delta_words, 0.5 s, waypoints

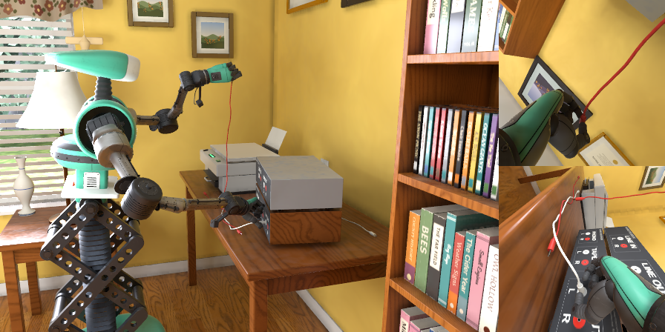R 49 561 1543, 71 68 21, -10 -20 98, 15, tips 18 26 107, 17 68 108, 6 43 74, -10 41 66, -21 39 59. L -55 5 1853, 54 -26 80, -83 1 56, 1, tips 17 -34 107, 18 -57 108, 6 -45 63, -10 -43 56, -22 -42 51. Base. Camera 1380, 0 22 98, 100 0 0

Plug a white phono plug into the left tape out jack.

R close 1t500500500i499500500m500500500r500500500l500500500 L right 0 close 1t500494497i501506496m500500501r500500500l500500500
